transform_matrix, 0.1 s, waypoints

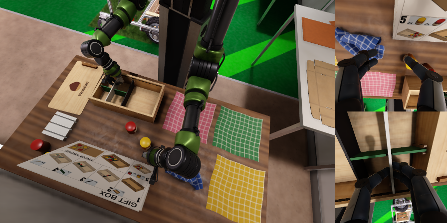R 317 -144 77, 3 -9 -100, 32 -94 10, 0, tips 0 -8 144, 12 8 146, -12 8 146. L 528 310 154, 0 0 -100, 26 -97 0, 59, tips 0 39 145, 12 -37 146, -12 -37 146. Base. Camera 590 344 813, -38 -18 -91, -57 82 7
right matrix: 0.948 0.316 0.030 0.317 0.317 -0.944 -0.091 -0.144 0.000 0.096 -0.995 0.077; gripper: 0.000; thumb: 0.000 -0.008 0.144; index: 0.012 0.008 0.146; middle: -0.012 0.008 0.146
left matrix: 0.967 0.255 0.002 0.528 0.255 -0.967 0.000 0.310 0.002 0.001 -1.000 0.154; gripper: 0.059; thumb: 0.000 0.039 0.145; index: 0.012 -0.037 0.146; middle: -0.012 -0.037 0.146
base: 0.000 0.000 0.000

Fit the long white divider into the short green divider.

right matrix: 0.950 0.312 0.030 0.317 0.314 -0.945 -0.091 -0.144 0.000 0.096 -0.995 0.068; thumb: 0.000 0.012 0.134; index: 0.012 -0.010 0.137; middle: -0.012 -0.011 0.137
left matrix: 0.967 0.255 0.002 0.528 0.255 -0.967 0.000 0.310 0.002 0.000 -1.000 0.155; gripper: 0.060; index: 0.012 -0.038 0.146; middle: -0.012 -0.038 0.146
base: 0.000 0.000 -0.001
